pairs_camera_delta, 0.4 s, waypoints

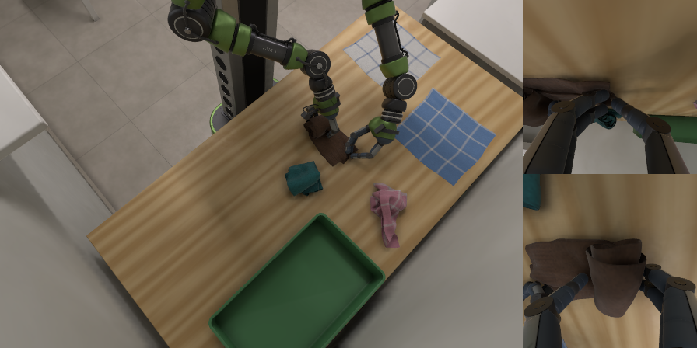R 201 -159 1058, 6 43 90, -57 -73 38, 61, tips 0 -40 146, 12 38 147, -12 38 147. L 296 -70 1030, -63 56 53, 49 82 -29, 4, tips 0 11 146, 12 -10 146, -12 -10 147. Base. Camera 1750, 1 -33 -94

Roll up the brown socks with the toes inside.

R: position x=+7 y=+8 z=-8 rotation rx=+0.0 ry=+0.1 rz=+0.0 grip=+3 thumb thumb_x=+0 thumb_y=-1 thumb_z=+0 index index_x=+0 index_y=+2 index_z=+0 middle middle_x=+0 middle_y=+2 middle_z=+0 | L: position x=+0 y=-1 z=+2 rotation rx=+0.0 ry=+0.1 rz=+0.0 grip=+1 thumb thumb_x=+0 thumb_y=+1 thumb_z=+0 index index_x=+0 index_y=-3 index_z=+2 middle middle_x=+0 middle_y=+0 middle_z=+0 | base forward=+0 left=+0 turn_left=+0.0
